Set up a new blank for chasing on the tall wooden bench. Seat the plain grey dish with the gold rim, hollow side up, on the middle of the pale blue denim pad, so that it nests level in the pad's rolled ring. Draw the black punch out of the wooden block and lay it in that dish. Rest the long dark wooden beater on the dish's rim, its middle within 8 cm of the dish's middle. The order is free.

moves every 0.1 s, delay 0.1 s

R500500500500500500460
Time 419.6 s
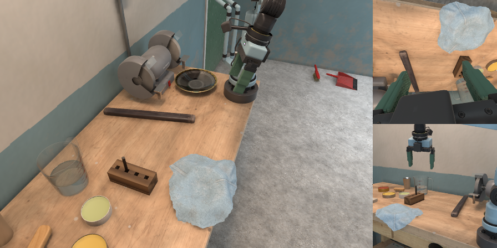C543 R534608409470595494496492400094

R498504506501500499460
R495510515504501498460
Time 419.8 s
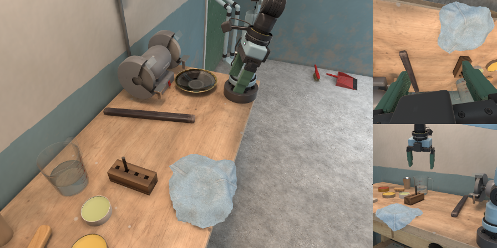C543 R534608409470595494496492400094

R491518527507501497500
R488525537510501496500
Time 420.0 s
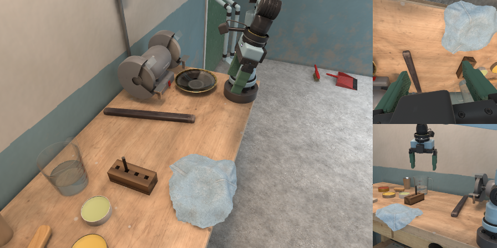C543 R533611413472596497496496400087

R486530544511501495460
R485531547512502495471
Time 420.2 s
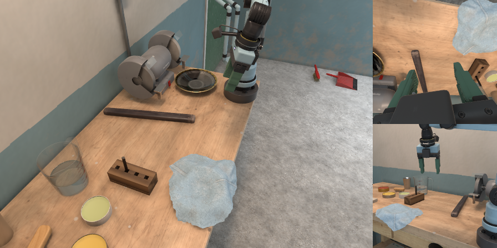C543 R530617422475597504495503400058

R485532548512502494500
R485531547512502494500
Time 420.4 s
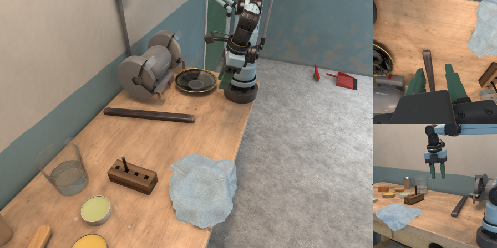C543 R527624432479597513494512401037

R484531547513501495500
R484531548513501495500
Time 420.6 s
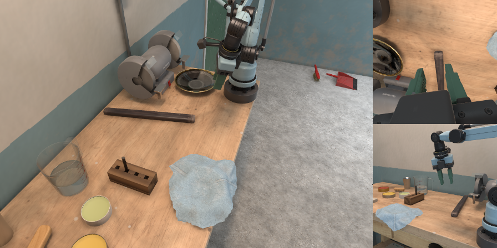C543 R524630442484596521493520402037

R484531548513502495500
R484531548513502494500
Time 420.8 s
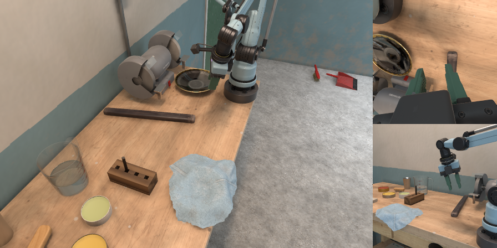C543 R521637452488595530494529405037

R484530548512501495500
R484530547512501495500
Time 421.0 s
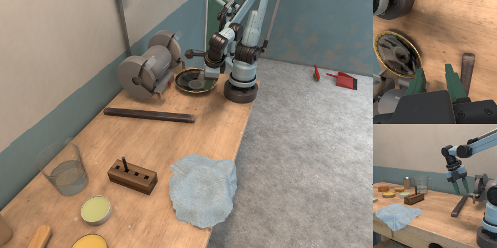C543 R517644462493592538494538408037

R484530546513502495500
R485528544512502495500
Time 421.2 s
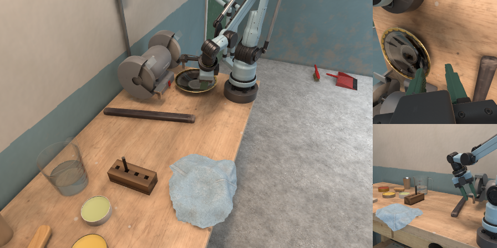C543 R514650472497589546495545411037

R487523537510501496500
R490517527508500497500
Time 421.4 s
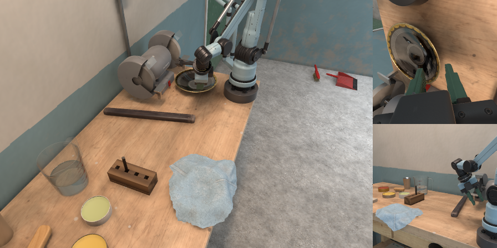C543 R512656481501585553495553415037

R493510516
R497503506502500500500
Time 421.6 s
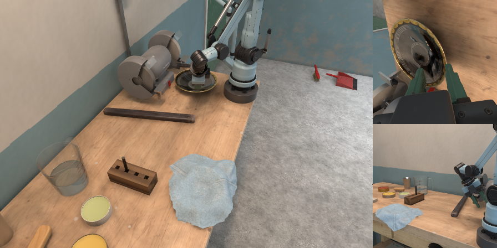C543 R510659486503582557497557418037

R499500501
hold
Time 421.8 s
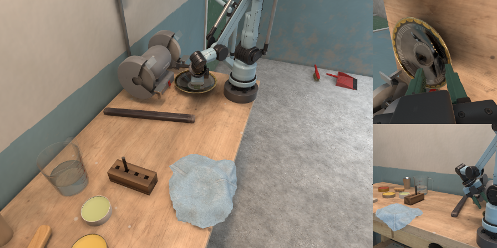C543 R510659487503582557496557418037

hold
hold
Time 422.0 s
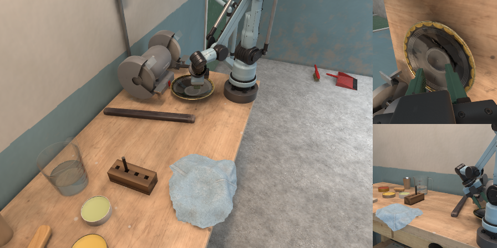C543 R510659487502582557496557418037

R499500498
R498500492500499500500
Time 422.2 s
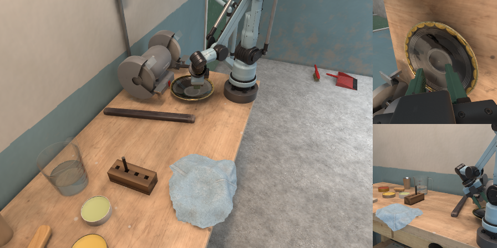C543 R510659487502582557496557418037

R497500485500497500500
R496500477500495500500
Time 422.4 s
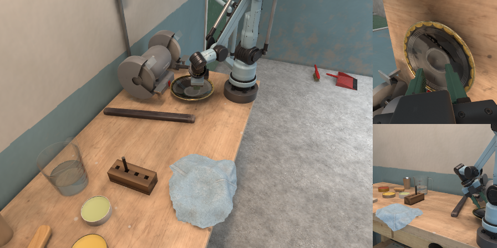C543 R509659484502582557497558418037

R495500472500495500500
R496500475500496500500
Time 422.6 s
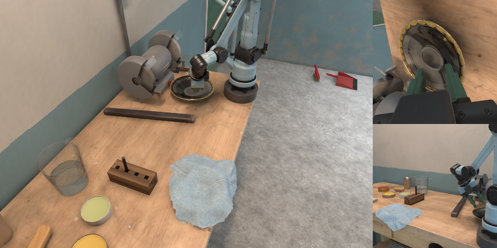C543 R508659479500582558500558418037

R497500482500497500500
R498500491
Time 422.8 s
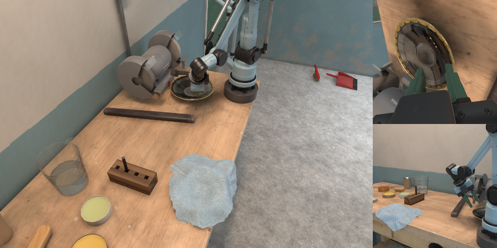C543 R507659474498582558503558418037

hold
hold
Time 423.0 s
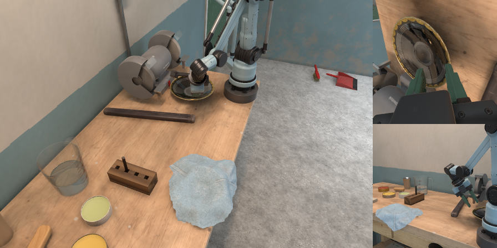C543 R507659473497582558503558419037

hold
R500508500
R499517499
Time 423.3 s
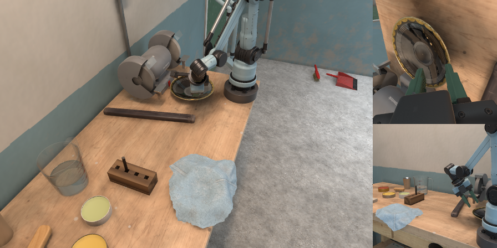C543 R507660473497582558503558418037

R499525499
R498527500
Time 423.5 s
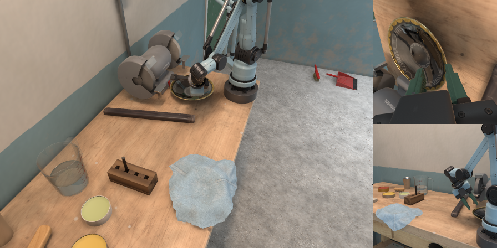C543 R507664473497582558503558418037

R499525504
R499520508
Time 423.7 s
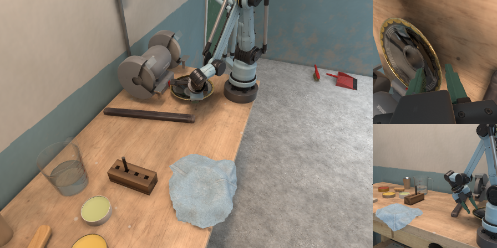C543 R506670473497582558503558419037

R499514509
R499510509
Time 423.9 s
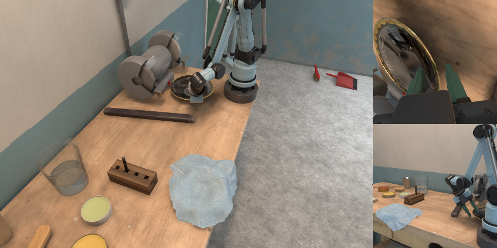C543 R506674475498582558503558418037

R500506505
hold
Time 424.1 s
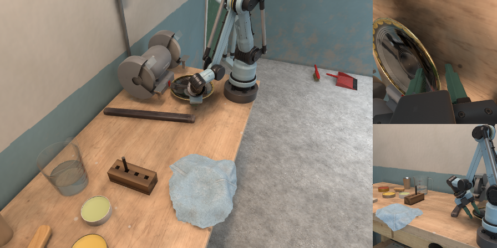C543 R506676477498582558503558418037

R500500500
R500500500500500500464
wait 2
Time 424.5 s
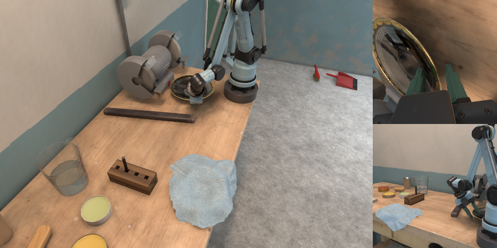C543 R506676477498582558503558418037

hold
hold
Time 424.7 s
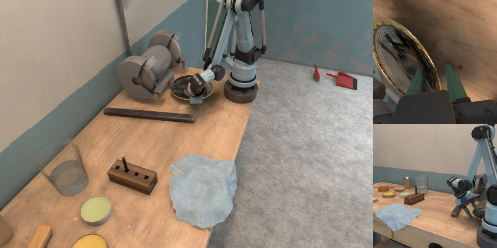C543 R506676477498582558503558418034

hold
hold
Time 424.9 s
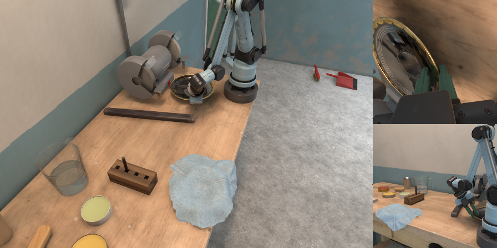C543 R506675477498581558503559419017

R500502499498500500500
hold
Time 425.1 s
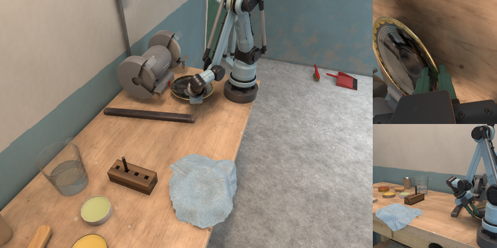C543 R506675477498580559503560420016

hold
hold
R501492499
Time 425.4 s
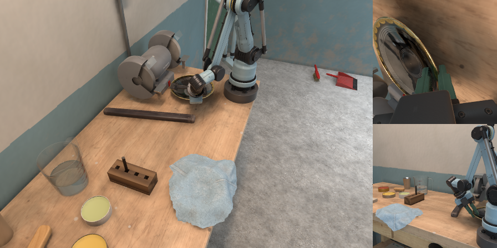C543 R506675477497580560503560420016

R502479499
R503468499
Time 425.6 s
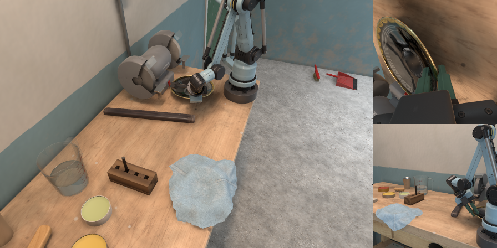C543 R506672477497580560503560420013

R503462498
R502458494496503500500
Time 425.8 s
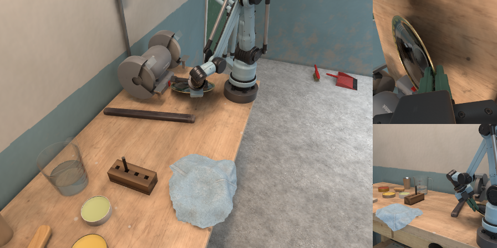C543 R507665477497580559503559420006

R501458489494506500500
R499463482493511501500
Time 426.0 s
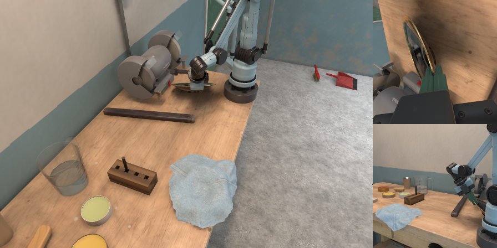C543 R507656475499582557501557418004

R498469474493515501500
R496474470493517502500
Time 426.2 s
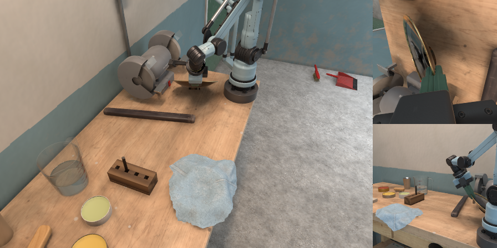C543 R507649471503586551493551415004

R495477469493518502500
R495480468493518501500
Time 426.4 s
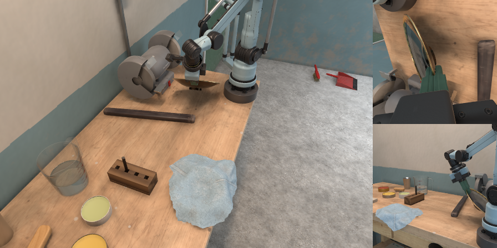C543 R506644464508589545481546413004

R496483468493518500500
R496486469494518500500
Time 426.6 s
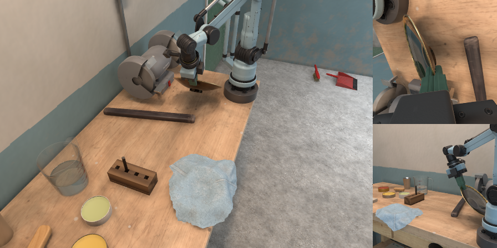C543 R505640458514591538470541414004

R496488469494518500500
R496491468495519499500
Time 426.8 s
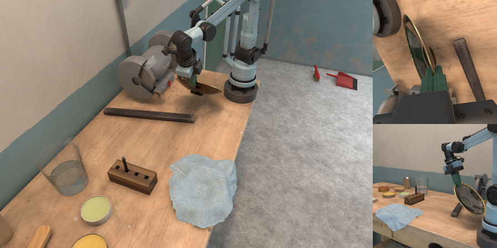C543 R504637451518593531458536417004

R496494468495519498500
R496497470495518497500
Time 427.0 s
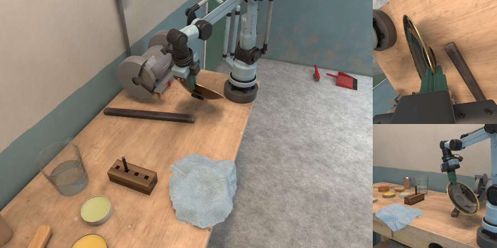C543 R503636444523594524447533422004

R497499470496518497500
R497501469496519496500
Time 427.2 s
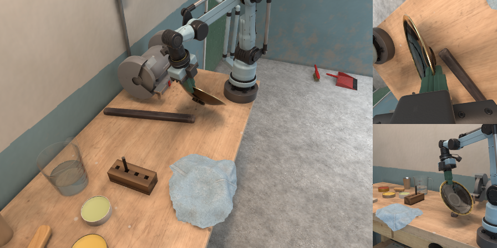C543 R502635438528595517437531428004

R497503470496519495500
R496504471497518494500
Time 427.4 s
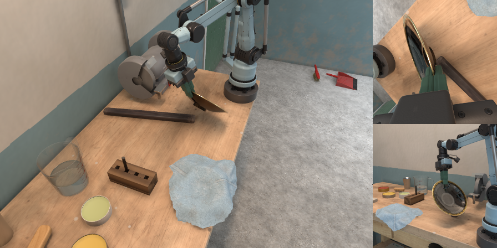C543 R501636431532594509429531437004

R496504471498518494500
R497504471498518493500
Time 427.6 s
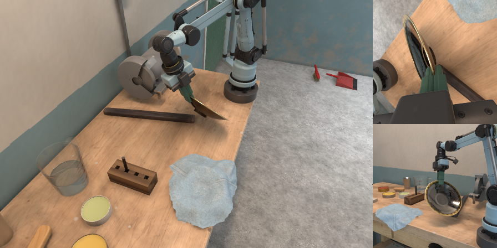C543 R500637425537593503422532446004

R497505471498518492500
R496505472498518492500
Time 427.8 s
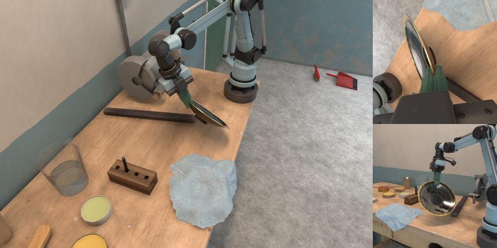C543 R500638419541591496417535456004

R496505473498518491500
R497505474499517491500
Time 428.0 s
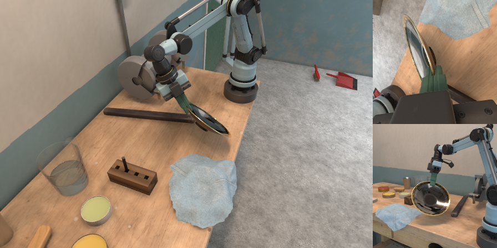C543 R499639413545589488414539467004

R496506474499517490500
R496507474500517489500
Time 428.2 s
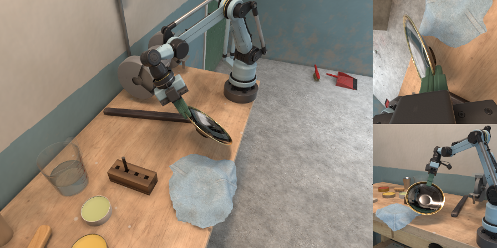C543 R498641408549585482413545478004

R496507476500517488500
R496508476500516488500
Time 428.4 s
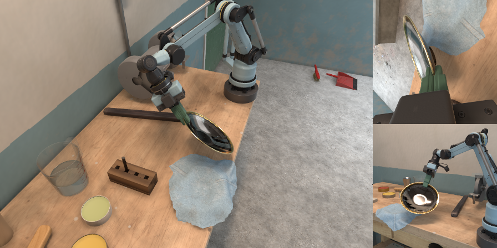C543 R497643402552581475415551489004

R496509477500516488500
R496509478500515487500
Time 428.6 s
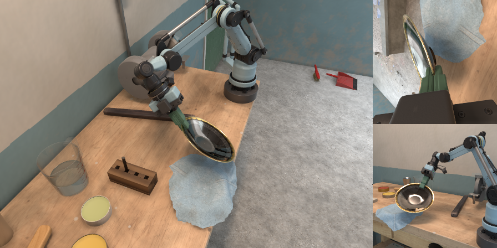C543 R496645397556577469419558499004

R495510478501515486500
R495510479501514486500
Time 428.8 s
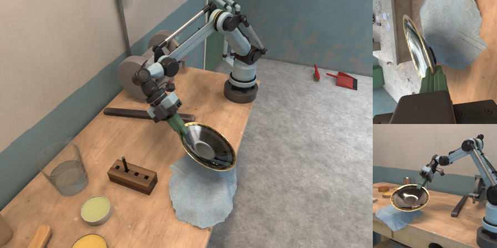C543 R495647392559572462425566508004

R495511480501514486500
R495512481501513485500
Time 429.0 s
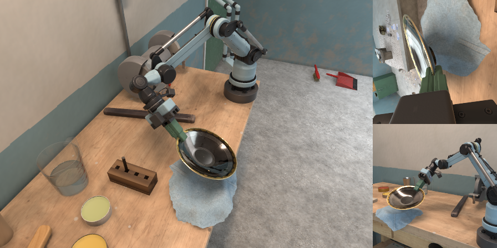C543 R494649388561566457433572516004

R495512481501513485500
R495511482501513485500
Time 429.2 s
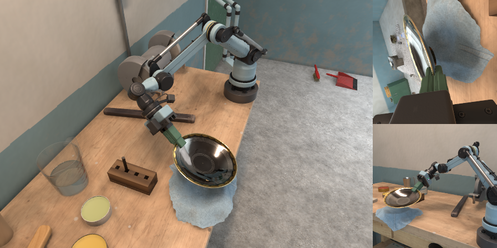C543 R493652384563560451443579523004

R496510483501512486500
R496508487501509489500
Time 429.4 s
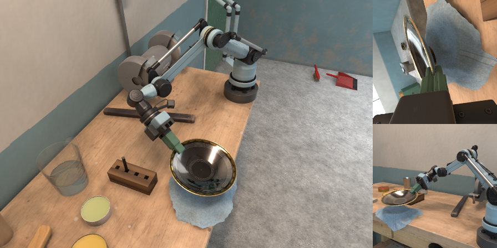C543 R492655380564555446453584529004

R497506490500506492500
R499502495499503495500
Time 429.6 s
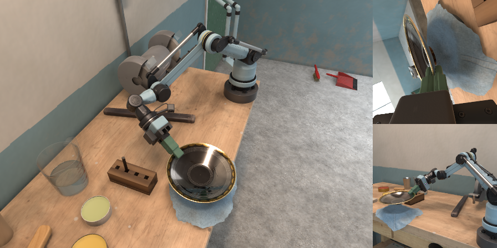C543 R491656378564551443461586533004

hold
R500499500
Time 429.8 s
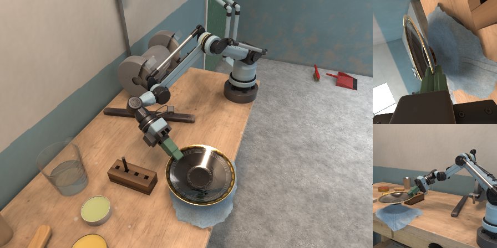C543 R491657377564549441464587533004

hold
R499500500
R499507500499500498500
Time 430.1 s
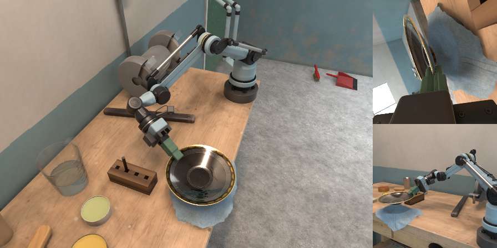C543 R491657377564549441464587533004

R499516500
R498524500
